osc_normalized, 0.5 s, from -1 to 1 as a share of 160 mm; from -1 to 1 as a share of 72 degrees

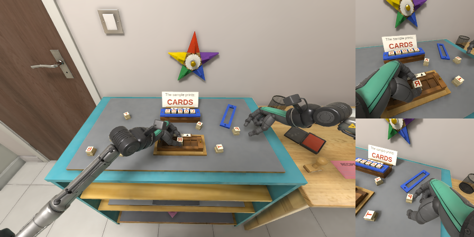R 509 -264 84, -2 49 -87, 100 -1 -2, 20, tips 15 23 125, 15 72 126, 6 44 75, -10 40 66, -22 39 60. L 467 8 56, 3 -64 -77, -100 2 -5, 7, tips 15 -32 125, 15 -63 126, 7 -45 62, -10 -43 56, -22 -42 51. Base. Head 1 36. Camera 145 2 474, 73 2 -69, 2 -100 0

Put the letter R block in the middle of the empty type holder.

[0.184, 0.489, 0.036, -0.009, 0.002, -0.199, 0.43, 0.000, 0.000, 0.000, 0.000, 0.000, 0.000, 0.000, 0.000, 0.000, 0.000, 0.000, 0.000, 0.000, 0.000, 0.000, 0.000, -0.002, -0.001, 0.000, 0.000, 0.000, 0.66, 0.002, 0.075, 0.008, -0.001, -0.071, 0.007, 0.000, 0.000, 0.013, 0.001, 0.008, 0.008, -0.002, 0.007, 0.005, 0.000, 0.000, 0.000, 0.000, 0.000]
